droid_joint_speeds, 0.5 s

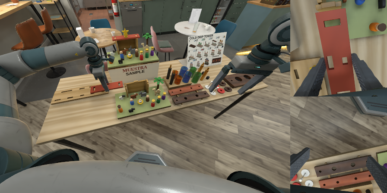R joints 91 65 -74 122 100 -104 59, 479 -352 280, 0 0 -100, 0 100 0, 128. L joints 84 56 -85 114 -93 92 -11, 544 312 164, -1 1 -100, -93 -36 0, 57. Torso joints 662. Base. Camera 129 8 639, 60 7 -80, 11 -99 0

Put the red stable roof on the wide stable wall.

[0.01, 0.00, 0.01, 0.00, 0.01, -0.01, 0.00, 0.00, 0.11, -0.53, -0.02, -0.31, 0.05, 0.04, 0.23, 0.63, -0.006, 0.000, 0.000, 0.000]
